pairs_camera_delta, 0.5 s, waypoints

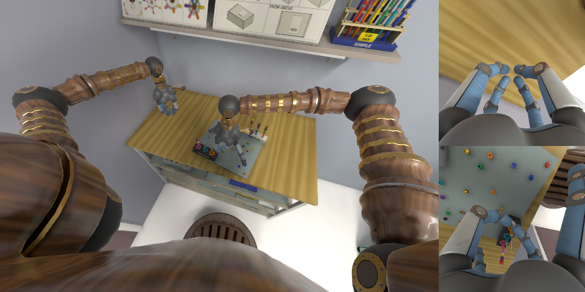R 36 7 770, 0 53 85, -76 55 -34, 7, tips 0 -13 162, 133 0 168, 0 14 163, -135 0 167. L -303 -219 920, 0 54 84, 87 41 -27, 19, tips 0 20 179, 20 0 179, 0 -19 179, -19 0 179. Base. Camera 1618, 0 -54 -84

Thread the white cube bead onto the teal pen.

R: position x=-106 y=-44 z=-23 rotation rx=-0.3 ry=-10.9 rz=-16.8 grip=-7 thumb thumb_x=+0 thumb_y=+2 thumb_z=-2 index index_x=-1 index_y=+0 index_z=+1 middle middle_x=+0 middle_y=-2 middle_z=-1 ring ring_x=-3 ring_y=+0 ring_z=-2 | L: position x=-1 y=+0 z=+0 grip=-1 index index_x=+0 index_y=+0 index_z=+0 middle middle_x=+0 middle_y=+0 middle_z=+0 ring ring_x=+0 ring_y=+0 ring_z=+0 | base forward=+0 left=+0 turn_left=+0.0
